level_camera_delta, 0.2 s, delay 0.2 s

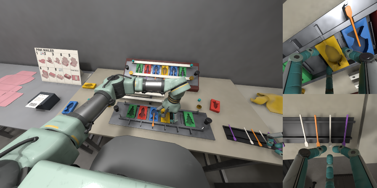R 628 493 121, -1 100 0, 72 0 -69, 18, tips 0 -18 146, 14 8 145, -15 9 145. L 158 509 300, 0 100 0, -99 0 15, 63, tips 0 44 147, 32 -21 146, -32 -21 146. Base. Camera 540, 0 73 69, 100 0 0

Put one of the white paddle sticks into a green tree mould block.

R501521500500500500503t500500501i502501501m499501501 L500502500500500500485t500493499i499504500m501504500 B500500500
